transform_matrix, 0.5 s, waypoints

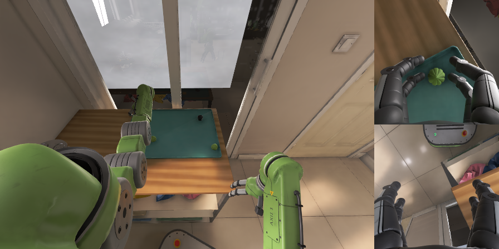R 369 -120 60, 0 0 -100, 0 100 0, 126, tips 18 -74 147, 18 74 147, -18 74 147, -18 -74 147. L 608 651 34, 4 55 -84, 100 -7 0, 44, tips 18 30 146, 18 -30 147, -18 -30 147, -18 30 147. Base. Head 25 46. Camera 106 36 664, 63 29 -72, 42 -91 0
right matrix: -1.000 0.000 -0.001 0.369 0.000 1.000 -0.001 -0.120 0.001 -0.001 -1.000 0.060; gripper: 0.126; thumb: 0.018 -0.074 0.147; index: 0.018 0.074 0.147; middle: -0.018 0.074 0.147; ring: -0.018 -0.074 0.147
left matrix: 0.055 0.998 0.035 0.608 0.835 -0.065 0.546 0.651 0.547 -0.001 -0.837 0.034; gripper: 0.044; thumb: 0.018 0.030 0.146; index: 0.018 -0.030 0.147; middle: -0.018 -0.030 0.147; ring: -0.018 0.030 0.147
base: 0.000 0.000 0.000
head: 0.436 0.799

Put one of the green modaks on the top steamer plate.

right matrix: -1.000 0.000 -0.001 0.369 0.000 1.000 0.000 -0.120 0.001 0.000 -1.000 0.060
left matrix: 0.063 0.997 0.039 0.608 0.835 -0.074 0.545 0.652 0.546 -0.002 -0.838 0.033; gripper: 0.027; thumb: 0.018 0.023 0.146; index: 0.018 -0.021 0.146; middle: -0.018 -0.021 0.146; ring: -0.018 0.022 0.146
head: 0.434 0.799
